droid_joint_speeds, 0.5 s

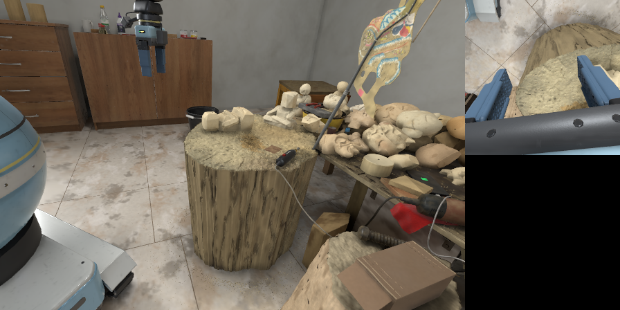R joints -73 40 3 123 -7 17 70, 291 503 715, 0 0 -100, -22 98 0, 83. Camera 824 -108 818, -33 83 -45, 92 40 6

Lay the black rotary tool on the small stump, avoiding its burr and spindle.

[0.49, 0.22, 0.15, -0.30, -0.30, 0.11, -0.68, 0.18]
